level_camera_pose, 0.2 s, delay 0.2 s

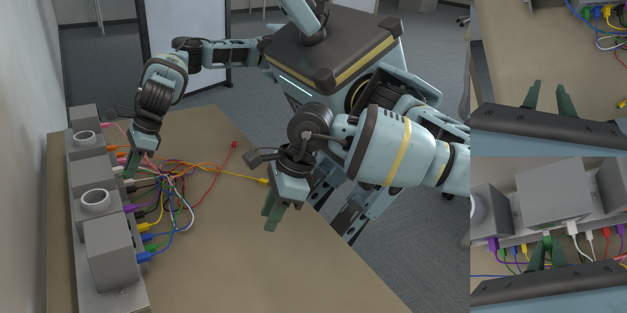R -273 530 777, -41 89 -19, -40 1 92, 16. L 64 482 542, -29 96 -1, -7 -1 100, 32. Base. Camera 680, 0 53 85, 100 0 0
R432633444459589481460501592016 L516620385471596499493499600032 B500500500

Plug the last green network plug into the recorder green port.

R432635444459589481460501592008
